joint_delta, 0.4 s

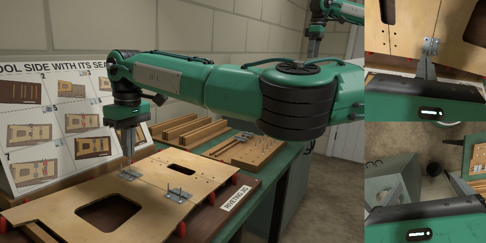R joints 142 64 -119 115 -63 99 -132, 458 -343 320, 0 0 -100, 0 100 0, 110. L joints 76 56 -69 64 79 -94 6, 679 551 83, 0 0 -100, 0 100 0, 1. Torso joints 578. Base. Camera 218 972 338, 56 -78 -27, -81 -59 4

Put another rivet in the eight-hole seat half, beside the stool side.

L491497500496499508499504 B500500500
